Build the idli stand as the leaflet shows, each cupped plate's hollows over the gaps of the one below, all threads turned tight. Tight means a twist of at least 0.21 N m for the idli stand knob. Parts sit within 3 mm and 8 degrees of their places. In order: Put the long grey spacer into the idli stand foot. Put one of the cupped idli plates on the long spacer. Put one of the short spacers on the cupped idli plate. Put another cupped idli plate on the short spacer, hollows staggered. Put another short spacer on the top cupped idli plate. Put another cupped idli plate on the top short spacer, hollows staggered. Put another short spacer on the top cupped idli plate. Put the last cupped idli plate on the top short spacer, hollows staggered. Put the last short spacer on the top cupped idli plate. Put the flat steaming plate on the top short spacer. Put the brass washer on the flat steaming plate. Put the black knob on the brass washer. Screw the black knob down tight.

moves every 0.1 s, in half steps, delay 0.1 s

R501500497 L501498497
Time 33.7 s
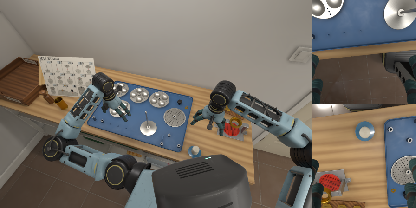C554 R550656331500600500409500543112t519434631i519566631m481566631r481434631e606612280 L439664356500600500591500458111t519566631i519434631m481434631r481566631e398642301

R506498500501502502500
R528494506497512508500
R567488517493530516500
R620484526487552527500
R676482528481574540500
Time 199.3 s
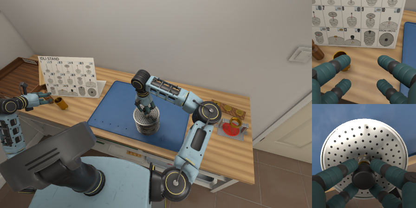C554 R476669364500600500578500437014t519485631i519515631m481514631r481485631e542629326 L337657381505565576600500494034t519525631i519475631m481474631r481526631e336679290

Rt500502500i500497500m500498500r500502500
Rt500505498i500493497m500492497r500507497
Rt500507497i500490496m500488495r500512495
R502498499500512500500t500506497i500491496m500489495r500511495
R502498499500538500500t500504499i500494498m500492497r500508497e499488498
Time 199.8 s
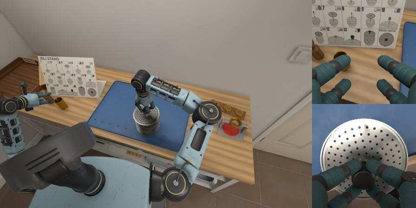C554 R476669364500600500578500437004t519490630i519510630m481510630r481489630e542629326 L337657381505565576600500494034t519525631i519475631m481474631r481526631e336679290

R502498499500570500500i500494498m500492497r500508497
R501498497500604500500t500504499i500493497m500491496
R502498499500626500500t500503499i500495498m500493497r500507498
R502498499500638500500r500506498
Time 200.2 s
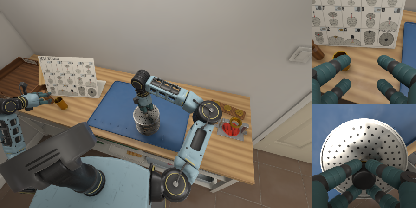C554 R476669364500600500545500411004t519490630i519510630m481510630r481490630e542627326 L337657381505565576600500494034t519525631i519475631m481474631r481526631e336680290

R502498499500642500500e499488498
R501500497500644500500t499502499i500496498m500494497
R502500499500644500500t499501499i500497499m500495498r500504498
R502498499500644500500i500498499m500496498e499488498
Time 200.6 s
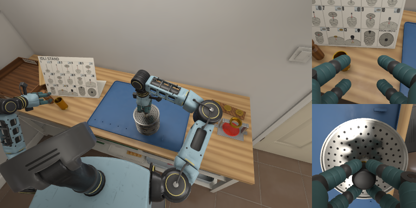C554 R476669364500600500466500406004t519490630i519510630m481510630r481490630e542626325 L337657381505564576600500494034t519525631i519475631m481474631r481526631e336679290

R504498499500644500500i500497499m500495498
R503498497500644500500t500504499i500494498m500492497r500506498
R501498497500644500500t500506498i500491496m500488495r500509496e500484496
R501498497500644500500i500491496r500510496
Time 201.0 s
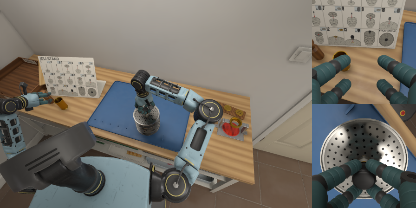C554 R476669364500600500408500461004t519490630i519510630m481510630r481490630e542624325 L337657381505564576600500494034t519525631i519475631m481474631r481526631e336679290

R502500499500644500500t500505498i500492497m500490496r500508496
R504498499501644502500t500503499i500494498m500493497r500507497e500484496
R503498497501644502500t500502499i500496498m500494498r500505498
R503498497500644500500i500497498m500495498r500504498
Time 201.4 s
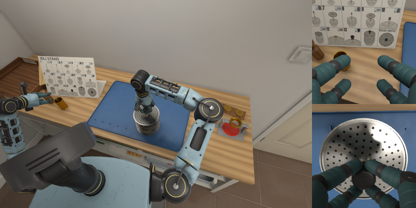C554 R476669364500600500409500542003t519490630i519509630m481509630r481491630e542622324 L337657381505564576600500494034t519525631i519475631m481474631r481526631e336680290

R503500497500644500500t499501500i500498499m500496499r500503499
R503500497500644500500e499486496
R501498497501644502500i500497499m500495498
R501500497501644502500m500495498
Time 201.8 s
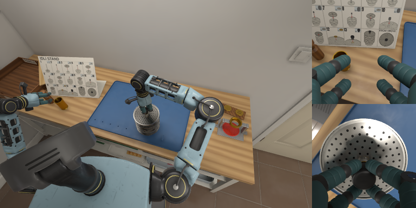C554 R476669364500600500479500598004t519490630i519510630m481510630r481490630e541619324 L337657381505565576600500494034t519525631i519475631m481474631r481526631e336680290

R501500497501644502500i500498500m500496499r500503499e498480494
R503500497500644500500t500501500i500499500m500497499r500502499
R501500497500644500500t500500499i500500499m500498499r500501499
R501500497500644500500t500499500i500501500m500499499
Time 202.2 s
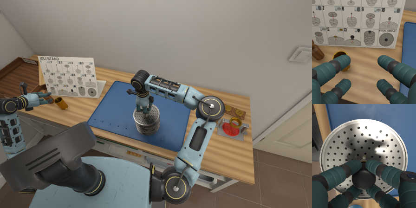C554 R476669364500600500558500581004t519489630i519510630m481510631r481490630e541616323 L337657381505564576600500494034t519525631i519475631m481474631r481526631e336679290

R504500499500644500500r500499500e496482495
R504500499500644500500t500502500i500497499m500495498r500503499
R501498497500636500500t500505498i500493497m500491496r500508497
R501500497500618500500t500507497i500491496m500489495r500511495
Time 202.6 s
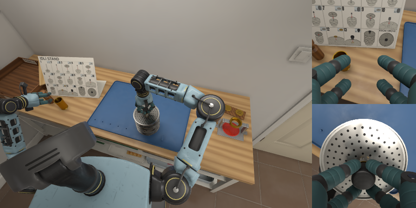C554 R476669364500600500599500513004t519489630i519510630m481509630r481490630e541613322 L337657381505564576600500494034t519525631i519475631m481474631r481526631e336679290

R502498499500590500500t500505498i500492497m500490496r500509496
R502498499500554500500i500493498m500492497r500507497
Rt499502499i500496498m500494498r500505498e497490497
Rt499503499i500495498r500506498
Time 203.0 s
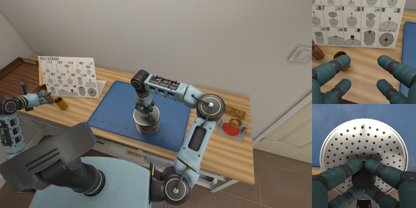C554 R476669364500600499597500474002t519491629i519509630m481509630r481491630e540612322 L337657381505564576600500494034t519525631i519475631m481474631r481526631e336679290

Rt499501500i500498499m500496499r500503499
hold
Ri500497499r500504499
Rt500499500i500499500m500499499r500501499
Rt500495501i500505501m500505500r500495500
Rt500491501i500509501m500509501r500491501
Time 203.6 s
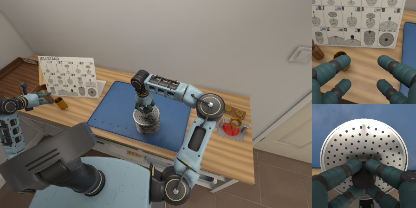C554 R476669364500600499596500473004t519490630i519510630m481510630r481490630e540611321 L337657381505564576600500494034t519525631i519475631m481474631r481526631e336679290

Rt500491501i500510501m500510501r500490501
Ri500508501m500509501r500492501
Rt500498500i500504500m500504500r500496500
Ri500501500m500501500r500499500
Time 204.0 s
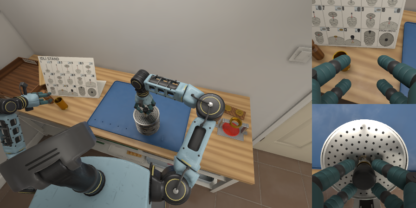C554 R476669364500600500596500473022t519480631i519519631m481519631r481481631e540611321 L337657381505565576600500494034t519525631i519475631m481474631r481526631e336679290

hold
hold
R501500497502498499500
R501500497502476499500
R503500497500446500500
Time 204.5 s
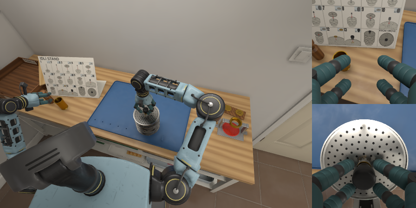C554 R476669364500600500597500477024t519480631i519520631m481520631r481480631e540611321 L337657381505565576600500494034t519525631i519475631m481474631r481526631e336679290

R503500497500410500500
R503500497501384502500
R501498497501366502500e504516505
R501498497500360500500
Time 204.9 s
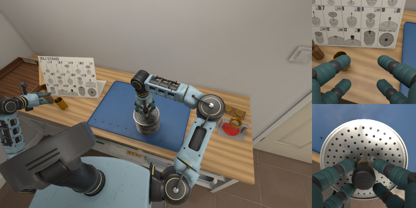C554 R476669364500600500594500535023t519480631i519520631m481520631r481480631e541614322 L337657381505565576600500494034t519525631i519475631m481474631r481526631e336679290

R501500497500358500500
R501500497500356500500
R504500499500356500500e500518506
R504498499500356500500
